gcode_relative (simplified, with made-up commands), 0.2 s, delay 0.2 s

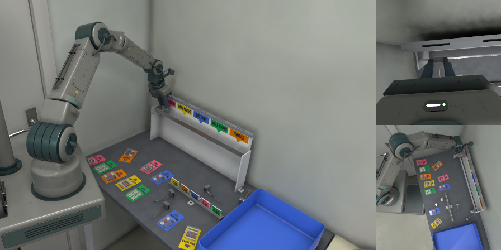R 615 371 229, 33 10 -94, 30 -95 0, 25. Base. Camera -15 -847 906, 47 73 -50, 86 -50 8

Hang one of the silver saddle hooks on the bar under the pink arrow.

G91 G1 X-0.3 Y0.1 Z-5.4 A0.0 B0.0 C0.0 S0.0
